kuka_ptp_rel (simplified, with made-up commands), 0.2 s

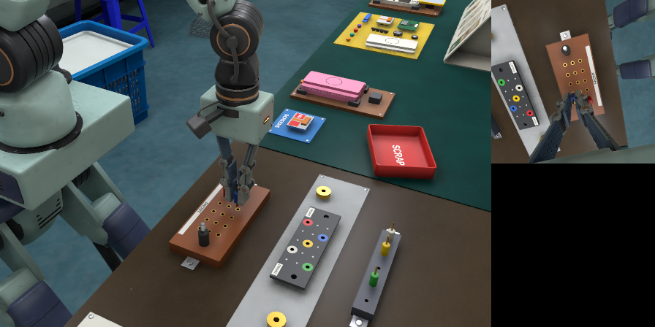R joints -10 16 6 131 -4 33 -72, 367 92 62, 0 -1 -100, -100 -3 0, 10. Torso joints 306. Camera 684 -484 613, -37 71 -60, 88 47 0

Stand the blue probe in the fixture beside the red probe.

PTP_REL {A1 -0.03, A2 0.21, A3 -0.01, A4 0.02, A5 -0.05, A6 -0.21, A7 0.06}
GRIP(0.1)
